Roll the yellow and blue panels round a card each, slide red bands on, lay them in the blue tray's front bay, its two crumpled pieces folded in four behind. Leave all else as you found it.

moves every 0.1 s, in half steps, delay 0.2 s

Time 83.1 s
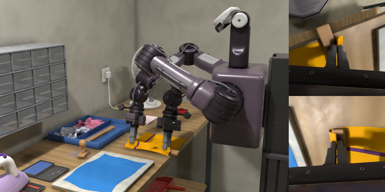C514 R488644597485594469541534584002e558551657 L525644579485594469430468436002e509542542

R502498498500500500511 L502500498500500500510
hold
hold
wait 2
L502504498500500500500
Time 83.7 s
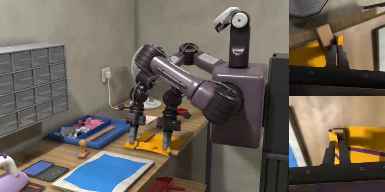C514 R488644597485594469541534584013e558551657 L524644579485594469430468436012e509542542

L500502498
hold
hold
hold
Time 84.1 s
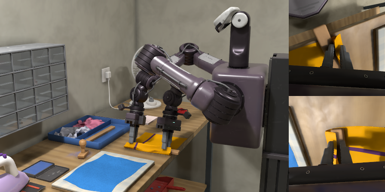C514 R488644597485594469541534584013e558551657 L525644579485594469430468436012e509542542

hold
R500500496
hold
hold
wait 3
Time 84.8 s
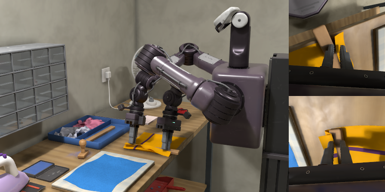C514 R488644597486594469541534584013e558551657 L525644579485594469430468436012e509543542

hold
hold
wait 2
R504500504 L504500504500502498500
R507500509 L507500509500504498500e515492513
